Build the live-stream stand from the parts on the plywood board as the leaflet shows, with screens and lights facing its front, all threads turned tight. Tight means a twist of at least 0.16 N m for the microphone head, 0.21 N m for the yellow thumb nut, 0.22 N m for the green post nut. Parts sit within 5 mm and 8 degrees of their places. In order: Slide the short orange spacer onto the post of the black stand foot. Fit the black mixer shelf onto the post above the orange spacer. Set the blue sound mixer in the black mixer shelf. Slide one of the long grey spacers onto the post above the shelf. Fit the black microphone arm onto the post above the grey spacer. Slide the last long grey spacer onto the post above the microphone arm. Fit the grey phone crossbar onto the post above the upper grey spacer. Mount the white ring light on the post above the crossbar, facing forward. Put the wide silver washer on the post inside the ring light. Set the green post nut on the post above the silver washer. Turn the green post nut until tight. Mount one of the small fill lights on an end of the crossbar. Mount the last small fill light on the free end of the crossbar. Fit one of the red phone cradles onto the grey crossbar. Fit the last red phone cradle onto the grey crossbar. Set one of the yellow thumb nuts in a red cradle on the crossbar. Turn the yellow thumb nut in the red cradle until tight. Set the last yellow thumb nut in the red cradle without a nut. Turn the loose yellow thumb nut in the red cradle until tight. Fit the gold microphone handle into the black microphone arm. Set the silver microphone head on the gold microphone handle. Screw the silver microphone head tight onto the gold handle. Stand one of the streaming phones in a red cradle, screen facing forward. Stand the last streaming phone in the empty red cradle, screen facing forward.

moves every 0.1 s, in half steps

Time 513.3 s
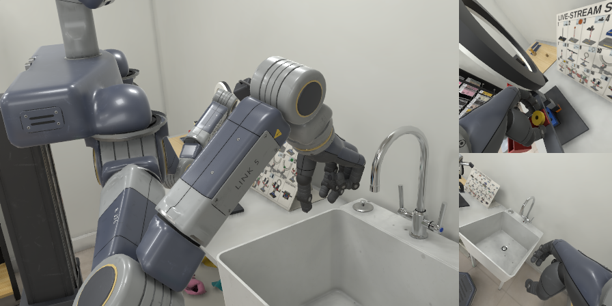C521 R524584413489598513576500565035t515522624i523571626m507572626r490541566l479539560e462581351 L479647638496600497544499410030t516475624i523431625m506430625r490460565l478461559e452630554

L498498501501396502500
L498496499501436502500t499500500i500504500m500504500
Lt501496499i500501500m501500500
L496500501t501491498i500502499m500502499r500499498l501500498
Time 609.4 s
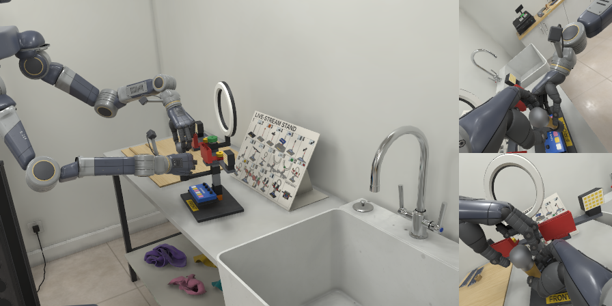C521 R444657647494542590600500507017t514529624i519562626m504562625r488557621l473558609e351626564 L444642648500600501439499579047t515484624i523422626m506422625r491460563l479462558e366614708

L498498499500396500500
L499500498502396499500r500500502l500499501
L499500498502394499500
L498498499502392499500
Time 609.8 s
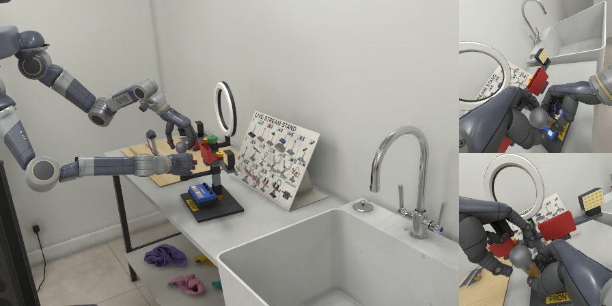C521 R444657647494542590600500507017t514529624i519562626m504562625r488557621l473558609e351626564 L444642648499600500401499511047t515484624i523422626m506422625r491460565l479461559e363620700

L498498499502390499500
L498498499502390499500e537462423
L498500499502390499500t500495500i500506500m500505500
Rr499498499 L498498501502394501500
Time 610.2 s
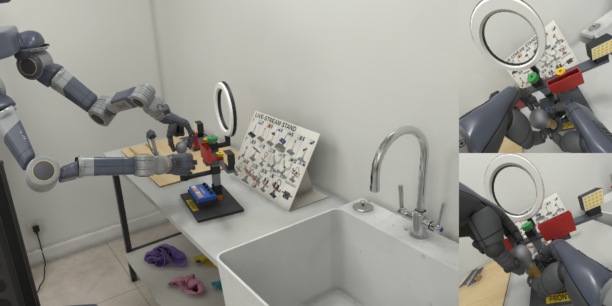C521 R444657647494542590600500507017t514529624i519562626m504562625r488557621l473558609e351626564 L444642648500600499425499434045t515484624i523423626m506423625r491460566l479461560e369613684

L498498501502406501500t500495500i500506500m500505500
L496496499502444501500t500499500i500502500m500501500
L496496501502482499500t501495499i500502499m500501499l500500499
L497498503t501491499i500505499m500503499r499500497l500500498
